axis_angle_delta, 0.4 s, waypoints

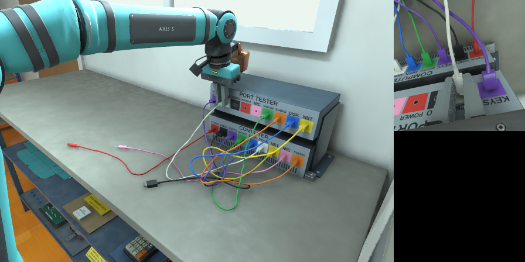R 737 -57 173, 20 0 -98, 0 100 0, 12. Base. Camera 99 -491 465, 68 57 -46, 65 -76 1

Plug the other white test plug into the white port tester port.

position: -0.2 0.2 -0.2; rotation: 0.01 -0.99 0.13 0.2; gripper: 0.0
base: 0.0 0.0 0.0
